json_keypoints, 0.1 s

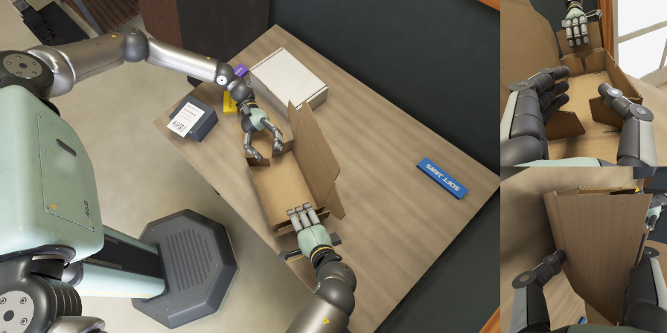R 552 -167 100, 1 75 -66, 0 66 75, 44, tips 0 -34 146, 23 29 146, 0 28 146, -23 30 146. L 542 67 96, 2 -100 -7, -96 0 -29, 41, tips 0 30 145, 23 -28 147, 0 -29 147, -23 -29 147. Base. Camera 440 -351 967, 4 41 -91, 94 -33 -11
{"right": {"points": [551.6, -256.7, 179.6, 552.5, -187.9, 76.2, 552.2, -145.7, 123.9], "thumb": [0.0, -33.6, 145.5], "index": [23.0, 28.9, 146.2], "middle": [0.0, 27.7, 146.5], "ring": [-23.0, 29.8, 146.3]}, "left": {"points": [540.4, 187.2, 103.8, 512.9, 67.6, 87.0, 571.6, 67.3, 105.0], "thumb": [0.0, 30.2, 145.0], "index": [23.0, -28.3, 146.6], "middle": [0.0, -28.9, 146.6], "ring": [-23.0, -28.6, 146.7]}, "base": [0.0, 0.0, 0.000]}

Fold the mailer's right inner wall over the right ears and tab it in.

{"right": {"points": [550.9, -225.1, 175.3, 550.4, -165.0, 68.5, 550.3, -127.4, 101.3], "thumb": [0.0, -19.1, 142.0], "index": [23.0, 22.9, 145.2], "middle": [0.0, 21.2, 145.5], "ring": [-23.0, 23.4, 145.3]}, "left": {"points": [538.6, 188.2, 95.4, 508.2, 68.7, 77.3, 572.6, 68.3, 96.6], "thumb": [0.0, 36.5, 145.9], "index": [23.0, -28.2, 146.6], "middle": [0.0, -29.1, 146.4], "ring": [-23.0, -27.0, 146.8]}, "base": [0.0, 0.1, 0.000]}
